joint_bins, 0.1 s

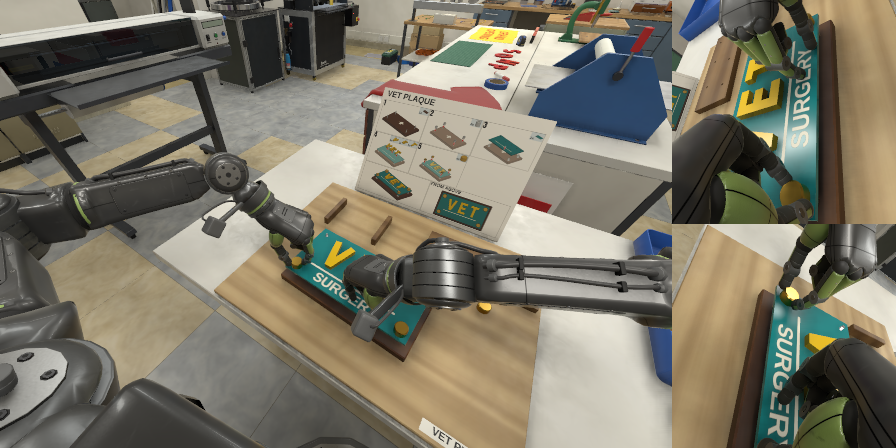R joints 92 17 -101 118 57 -54 53, 348 95 71, 0 0 -100, 49 87 0, 19, tips 15 23 124, 15 70 125, 6 44 75, -10 40 66, -21 39 60. L joints 66 75 -71 114 107 -60 -45, 390 256 74, 1 0 -100, -25 97 0, 7, tips 22 -32 124, 15 -64 125, 7 -45 63, -10 -42 56, -22 -42 51. Torso joints 407. Base. Camera 95 35 529, 65 29 -70, 40 -92 0

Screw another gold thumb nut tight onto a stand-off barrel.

128 128 128 128 128 128 128 56 128 128 128 128 128 128 128 128 128 128 128 128 128 128 128 128 128 128 128 128 128 128 0 128 128 128 128 128 128 128 128 128 128 128 128 128 128 128 128 128 128 128
